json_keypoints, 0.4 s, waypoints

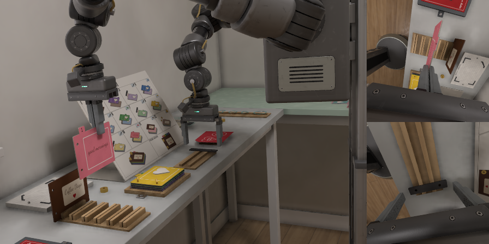R 383 -285 45, 0 1 -100, 97 -23 0, 110. L 522 204 223, -4 1 -100, 98 -22 -4, 1. Base. Camera 42 1255 499, 24 -94 -24, -97 -23 -8
{"right": {"points": [382.6, -285.6, 165.3, 319.3, -269.9, 45.5, 445.8, -299.9, 45.2]}, "left": {"points": [527.1, 203.7, 343.2, 532.2, 202.2, 222.9, 512.0, 206.7, 223.8]}, "base": [0.0, 0.0, 0.000]}

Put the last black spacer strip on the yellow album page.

{"right": {"points": [381.5, -283.4, 145.0, 318.2, -269.4, 24.9, 445.0, -297.8, 25.1]}, "left": {"points": [527.0, 203.9, 343.2, 532.0, 202.4, 222.9, 512.3, 206.8, 223.7]}}
